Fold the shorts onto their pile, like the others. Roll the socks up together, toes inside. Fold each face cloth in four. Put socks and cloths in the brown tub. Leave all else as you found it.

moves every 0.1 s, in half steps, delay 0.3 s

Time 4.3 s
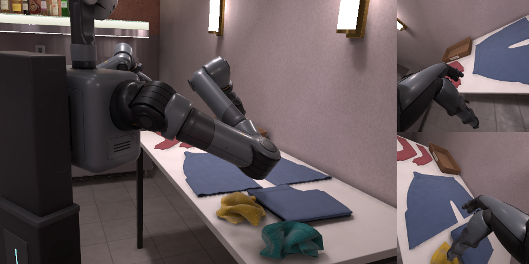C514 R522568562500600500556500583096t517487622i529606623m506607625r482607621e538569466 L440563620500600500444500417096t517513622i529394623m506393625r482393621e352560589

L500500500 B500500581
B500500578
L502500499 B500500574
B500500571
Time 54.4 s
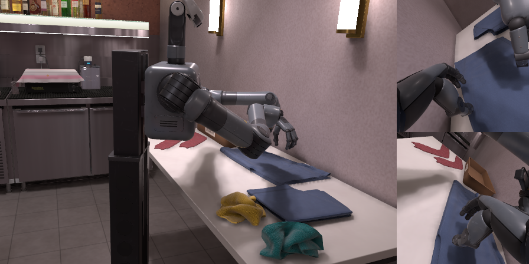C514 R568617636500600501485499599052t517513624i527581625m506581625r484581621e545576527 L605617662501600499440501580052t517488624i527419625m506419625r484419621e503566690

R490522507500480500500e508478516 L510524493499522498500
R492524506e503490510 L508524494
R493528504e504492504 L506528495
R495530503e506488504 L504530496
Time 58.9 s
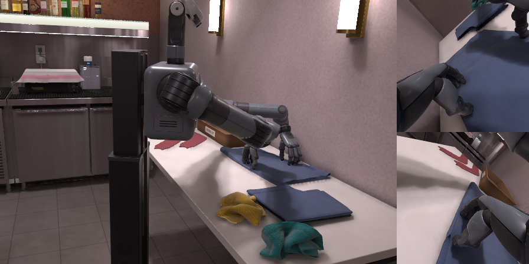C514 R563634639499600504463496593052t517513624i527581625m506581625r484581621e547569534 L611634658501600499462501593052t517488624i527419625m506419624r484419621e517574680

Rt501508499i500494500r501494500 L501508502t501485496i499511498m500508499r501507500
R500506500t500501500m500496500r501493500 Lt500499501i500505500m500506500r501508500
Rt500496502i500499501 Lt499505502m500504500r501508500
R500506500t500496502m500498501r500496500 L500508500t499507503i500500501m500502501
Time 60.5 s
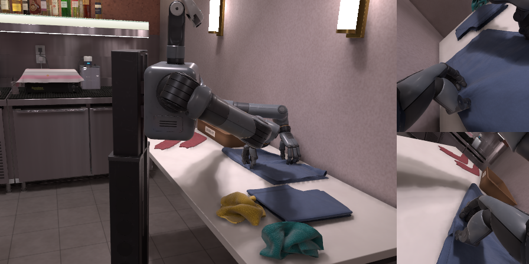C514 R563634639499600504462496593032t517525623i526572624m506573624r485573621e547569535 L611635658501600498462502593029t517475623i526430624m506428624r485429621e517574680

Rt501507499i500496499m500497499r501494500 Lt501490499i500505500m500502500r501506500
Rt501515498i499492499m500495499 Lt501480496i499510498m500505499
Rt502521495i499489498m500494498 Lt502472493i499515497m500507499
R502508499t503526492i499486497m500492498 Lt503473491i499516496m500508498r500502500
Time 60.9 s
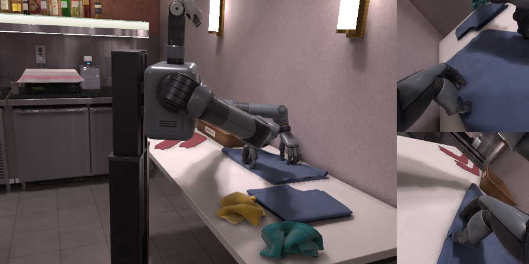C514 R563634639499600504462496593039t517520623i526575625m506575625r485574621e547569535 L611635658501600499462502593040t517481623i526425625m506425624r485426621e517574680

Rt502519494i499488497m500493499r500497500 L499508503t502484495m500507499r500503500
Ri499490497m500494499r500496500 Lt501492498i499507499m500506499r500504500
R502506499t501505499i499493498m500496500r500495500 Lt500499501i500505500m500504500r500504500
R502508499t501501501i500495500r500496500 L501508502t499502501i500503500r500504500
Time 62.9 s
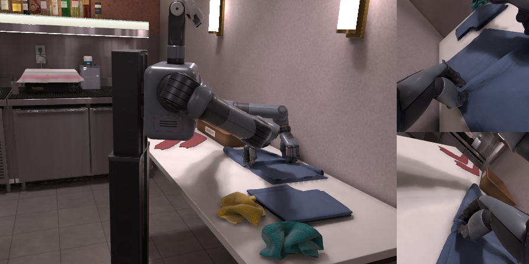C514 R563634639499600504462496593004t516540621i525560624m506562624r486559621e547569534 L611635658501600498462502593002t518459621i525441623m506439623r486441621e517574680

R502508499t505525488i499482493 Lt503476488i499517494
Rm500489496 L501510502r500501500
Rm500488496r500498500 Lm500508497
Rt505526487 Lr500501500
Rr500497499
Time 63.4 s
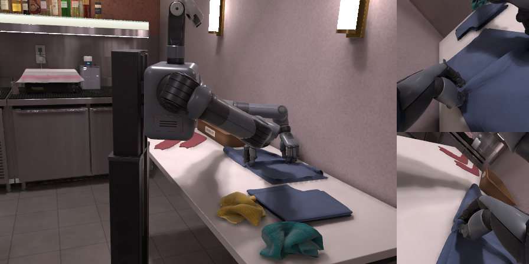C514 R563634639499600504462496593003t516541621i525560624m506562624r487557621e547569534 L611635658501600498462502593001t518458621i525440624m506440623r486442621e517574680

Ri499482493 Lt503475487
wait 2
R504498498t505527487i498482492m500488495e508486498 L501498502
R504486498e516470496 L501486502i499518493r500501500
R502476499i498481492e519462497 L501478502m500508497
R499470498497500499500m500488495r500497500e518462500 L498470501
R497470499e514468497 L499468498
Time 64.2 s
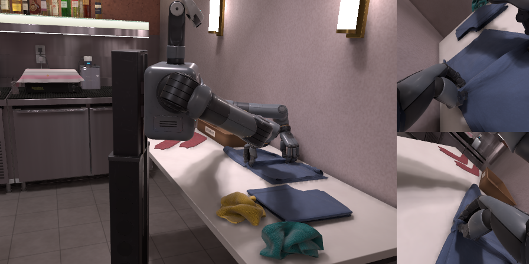C514 R563633639499600504462496592003t516541621i525559624m506561625r487556621e547568534 L611634658501600498462502593000t518457621i525440624m506440623r487443621e517574680

R497470499t505527486 L500468500
R500470500 L503468501
R500472500498500501500m500488495 L502470499m500508497
R500470500 L500470500r500501500
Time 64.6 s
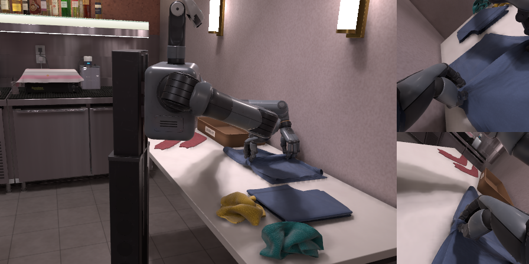C514 R563627639499600503462497593002t516541621i525559624m506561625r487555622e551561534 L611628658501600499462502593000t518457621i525440624m506441623r487444621e516572682

R499470498 L500470500
R499470498 L500470500
R500472500 L500470500
R498472501498500501500 L500470500
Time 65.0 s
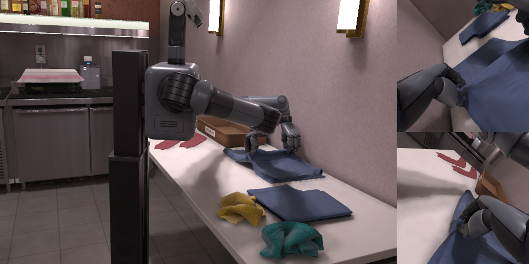C514 R564621639499600502462498593002t516541621i525559624m506560625r487555622e552558533 L611621659501600499462502593000t518457621i525440624m506441623r487444621e516570683

R498474501 L502472499
R498482501 L500482500
hold
hold
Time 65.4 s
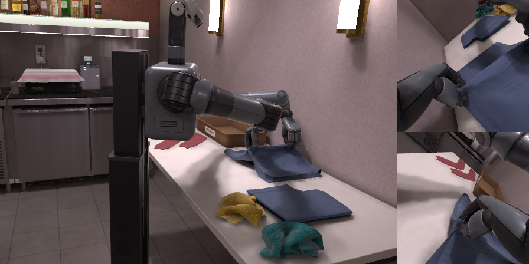C514 R564615639499600501462499593002t516541622i525559624m506560625r487555622e553555532 L611615658501600499462502593000t518457621i525440624m506441623r487445621e516568684

R499500498
hold
R499496498 L499496498
R499476498499500498500 L501474497
R498454496e509472496 L499452498
R497444495e509468487 L497442495
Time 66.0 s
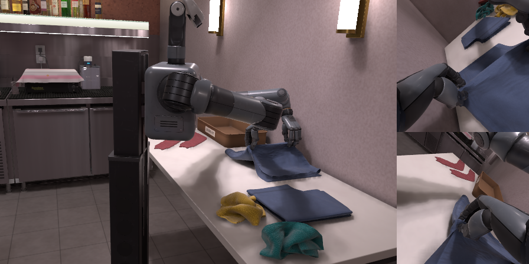C514 R564613639499600501462499593002t516541622i525559624m506560625r487555622e554554532 L611614659501600498462502593000t518457621i525440624m506441623r487445621e516567685

R495444494e508470485 L496444493
R494446492 L497444490
R495448489500500500500 L496448491
R494450487 L495450489
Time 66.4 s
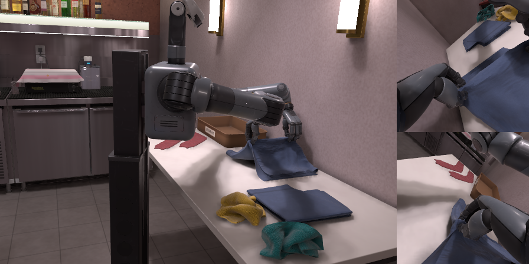C514 R563605639500600501462499593002t516541622i525559624m506560625r487555622e555549531 L611606658501600499462502593000t518457621i525440624m506441623r487445621e516564686

R494452487 L494450487
R493452486 L493450486
R494450483502500499500 L495450485
R492450479 L494450479
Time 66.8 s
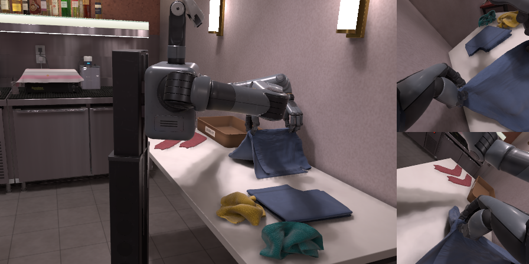C514 R562594637500600501462499593002t516541622i525559624m506560625r487555622e557544527 L610594656501600499462502593000t518457621i525440624m506441623r487445621e516560687

R492450475 L492448475
R490448471e504474473 L492448471
R487448466e503472467 L490448467
R488452463 L488452463
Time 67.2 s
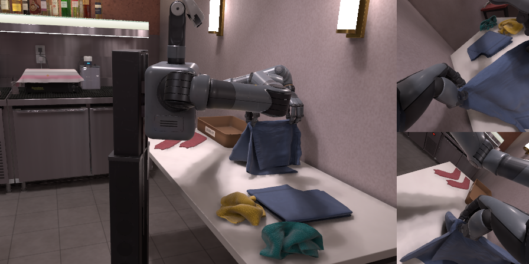C514 R561583633500600502463498593002t516541622i525559624m506560625r487555622e558540523 L608583653501600499462502593000t518457621i525440624m506441623r487445621e517557688

R487456462 L489456461
R486464460 L488464459
R488470459 L488470459
R487478457 L488480459
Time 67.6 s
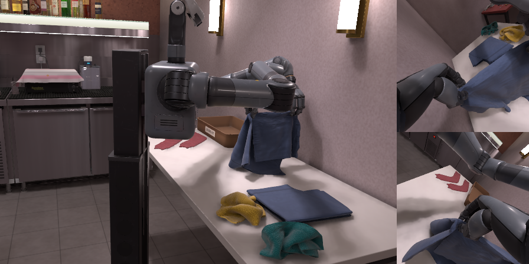C514 R559574627500600502463498593002t516541621i525559624m506560625r487555622e559535516 L607574647501600499462501593000t518457621i525440624m506441623r487445621e518553689

R486486458 L488488459
R486492458 L487490457
R486494455 L486492455
R486494454e492496457 L487494453
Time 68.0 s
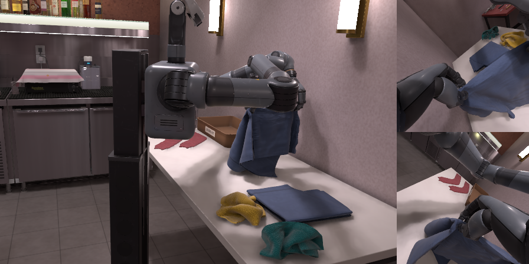C514 R556566617500600502463498593002t516541621i525559624m506560625r487555622e558534508 L604566637500600499462501593000t518457621i525440624m506441623r487445621e520552688

R485494452e488494454 L486496451e510496497
R486494449 L486496449
R485494447 L485494447
R484496445 L485496447
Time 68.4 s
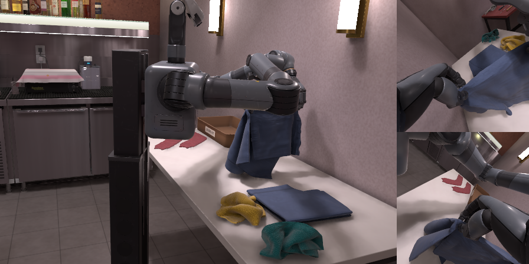C514 R553565608500600502463498593002t516541621i525559624m506560625r487555622e557534498 L601565627500600499462501593000t518457621i525440624m506441623r487445621e522553687

R483498444 L486498445
R482498442 L485498443
R484498445 L484498445
R487498466 L489498465
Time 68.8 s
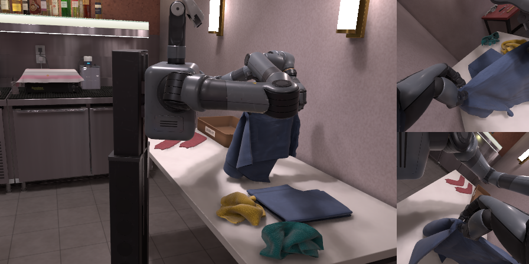C514 R550564596501600502463498593002t516541621i525559624m506560625r487555622e554534487 L598564616500600499462501593000t518457621i525440624m506441623r487445621e524552686

hold
hold
hold
hold
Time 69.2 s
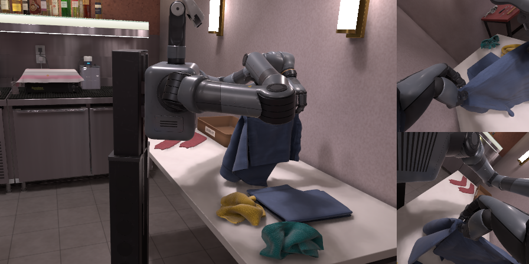C514 R547564585500600502463498593002t516541621i525559624m506560625r487555622e549536477 L595563605500600499462501593000t518457621i525440624m506441623r487445621e528553684

hold
hold
L500500500
hold
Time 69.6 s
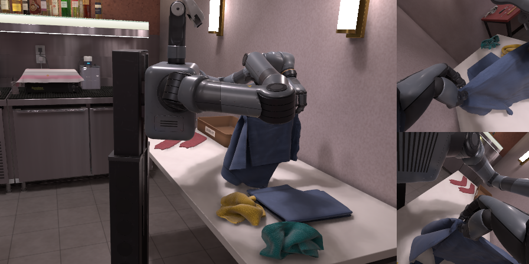C514 R547564586500600502462499593002t516541621i525559624m506560625r487555622e549536477 L595564605500600498462502593000t518457621i525440624m506441623r487445621e528553684

hold
hold
hold
hold
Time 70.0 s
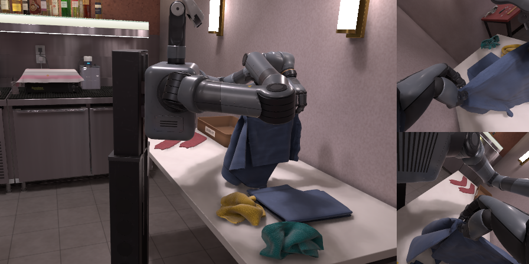C514 R547564586500600502462499593002t516541621i525559624m506560625r487555622e549535477 L595564605500600499462501593000t518457621i525440624m506441623r487445621e528553684

hold
hold
hold
hold
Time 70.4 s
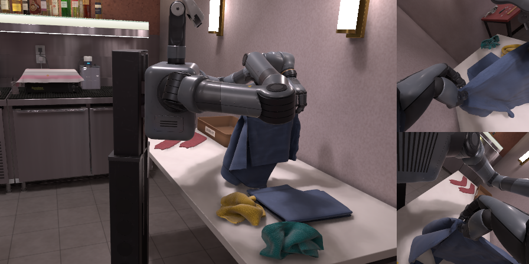C514 R547564586500600502462498593002t516541621i525559624m506560625r487555622e549535477 L595564605500600499462501593000t518457621i525440624m506441623r487445621e528553684

hold
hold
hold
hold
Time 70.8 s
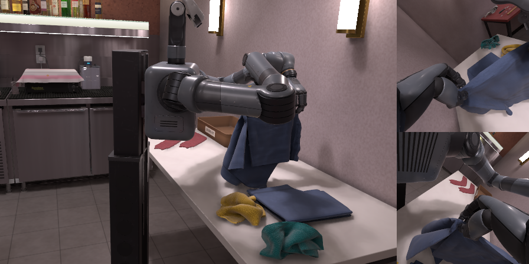C514 R547564586500600502462498593002t516541621i525559624m506560625r487555622e549536477 L595564605500600499462502593000t518457621i525440624m506441623r487445621e528553684

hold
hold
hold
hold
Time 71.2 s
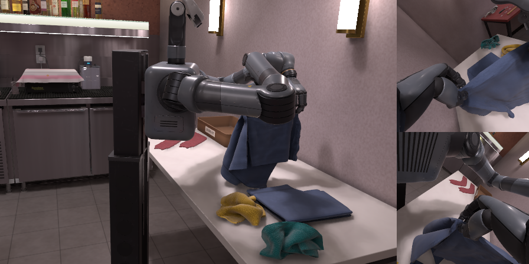C514 R547564586500600502462499593002t516541621i525559624m506560625r487555622e549536477 L595564605500600499462502593000t518457621i525440624m506441623r487445621e528553684

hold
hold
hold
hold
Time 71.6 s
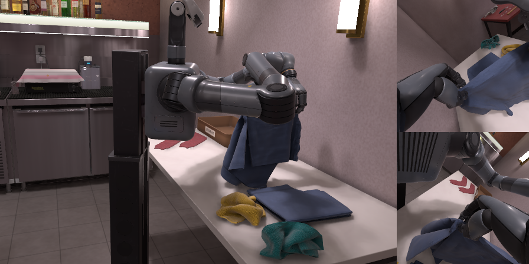C514 R547564586500600502462499593002t516541621i525559624m506560625r487555622e549536477 L595564605500600499462501593000t518457621i525440624m506441623r487445621e528553684

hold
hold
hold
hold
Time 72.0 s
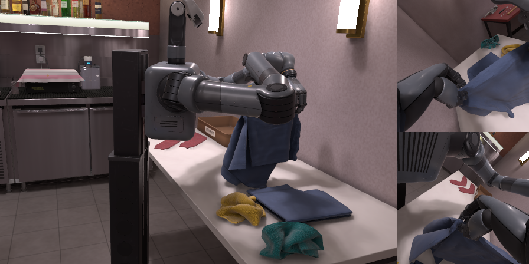C514 R547564586500600502462499593002t516541621i525559624m506560625r487555622e549535477 L595564605500600499462501593000t518457621i525440624m506441623r487445621e528553684

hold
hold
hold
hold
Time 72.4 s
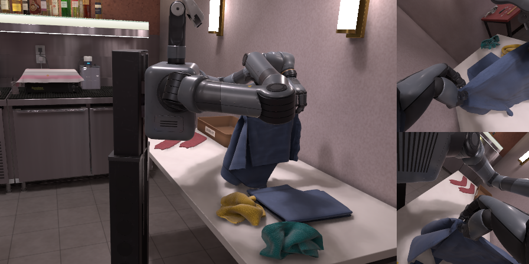C514 R547564586500600502462499593002t516541621i525559624m506560625r487555622e549536477 L595564605500600499462501593000t518457621i525440624m506441623r487445621e528553684

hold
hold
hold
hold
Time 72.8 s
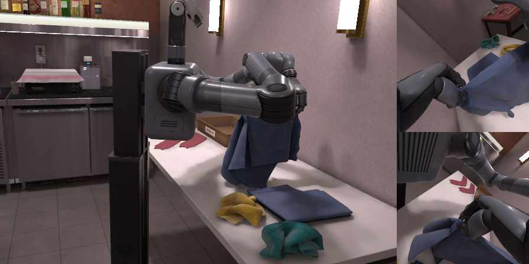C514 R547564586500600502462499593002t516541621i525559624m506560625r487555622e549536477 L595564605500600499462501593000t518457621i525440624m506441623r487445621e528553684

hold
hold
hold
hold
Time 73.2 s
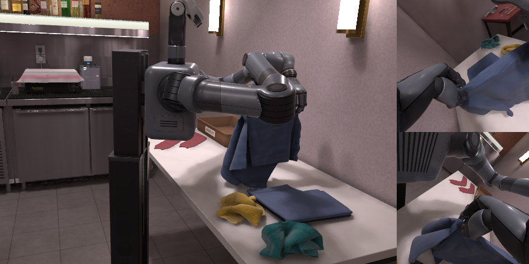C514 R547564586500600502462499593002t516541621i525559624m506560625r487555622e549536477 L595564605500600499462501593000t518457621i525440624m506441623r487445621e528553684

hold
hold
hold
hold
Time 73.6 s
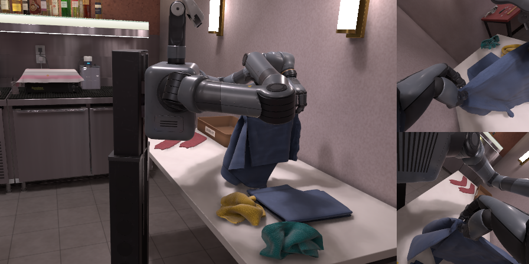C514 R547564586500600502462499593002t516541621i525559624m506560625r487555622e549536477 L595564605500600499462501593000t518457621i525440624m506441623r487445621e528553684

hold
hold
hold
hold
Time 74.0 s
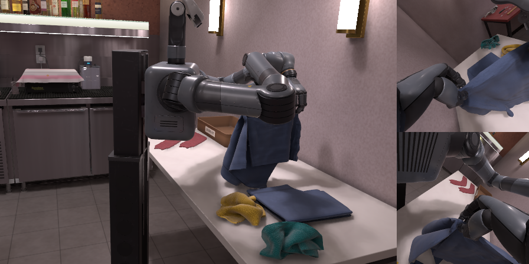C514 R547564586500600502462499593002t516541621i525559624m506560625r487555622e549536477 L595564605500600499462501593000t518457621i525440624m506441623r487445621e528553684

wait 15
R511482508 L511482508
R524468517 L522466518
R529462521499498503500 L529460521
R529462521 L529464521
R528460520500500500500e513474529 L529462521
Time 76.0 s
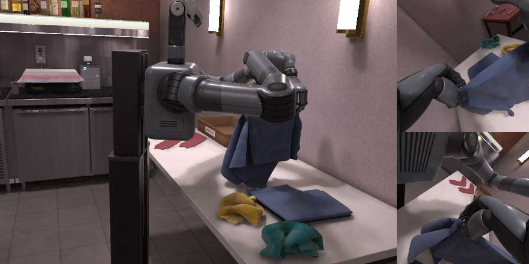C514 R549561587500600502463498593002t516541621i525559624m506560625r487555622e549535478 L596561606500600499462501593000t518457621i525440624m506441623r487445621e528553683

R526460521 L526462521
R526462521 L524460521
R525464519 L523464520
R514476511 L515478512
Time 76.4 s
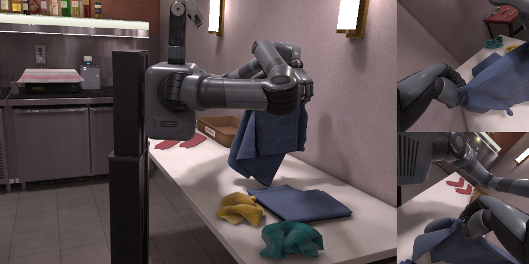C514 R555553592499600501462499592002t516541621i525559624m506560625r487555622e553531485 L603553611500600498462502593000t518457621i525440624m506441623r487445621e533549681

R504490504500500500500
hold
hold
hold
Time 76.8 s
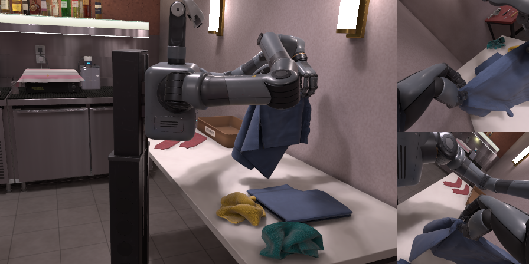C514 R560547595499600501462498592002t516541621i525559624m506560625r487554622e554528490 L607547615500600499462501593000t518457621i525440624m506441623r487445621e536546679

hold
hold
hold
hold
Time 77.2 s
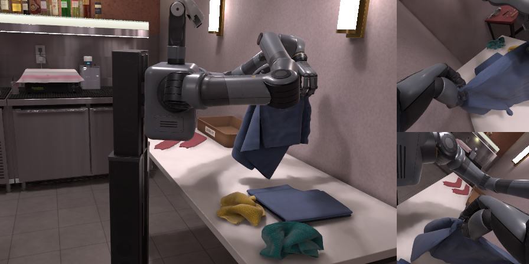C514 R559547595499600501462498592002t516541621i525559624m506560625r487554622e554527491 L607547614500600499462501593000t518457621i525440624m506441623r487445621e536546679

B500500502
B500500511
B500500525
B500500541
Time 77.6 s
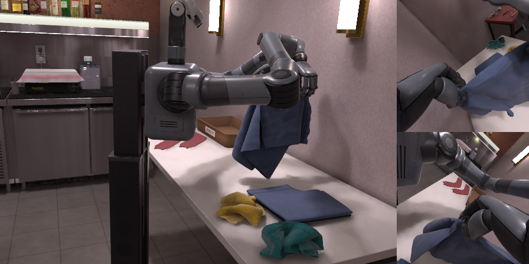C514 R559547595499600501462498592002t516541621i525559624m506560625r487554622e554528491 L607547614500600499462501593000t518457621i525440624m506441623r487445621e536546679

L498498505 B500500553
R496498506 L496498506 B500500562
B500500569
L498500501 B500500573
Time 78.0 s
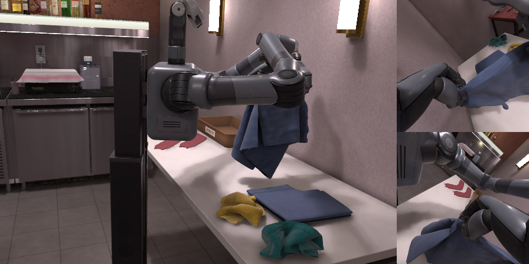C514 R557547602499600501454498589002t516541621i525559624m506560625r487554622e559528496 L603547626500600499455501589000t518457621i525440624m506441623r487445621e529546684

B500500575
L498498501 B500500574
B500500571
B500500565
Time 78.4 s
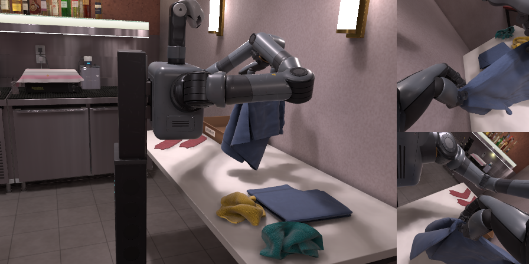C514 R548547621499600501437498578002t516541621i525559624m506560625r487554622e572527517 L588547653501600499437501578000t518457621i525440624m506441623r487445621e505546694

B500500556
B500500544
L503500496 B500500531
R503498496 L504500496 B500500517
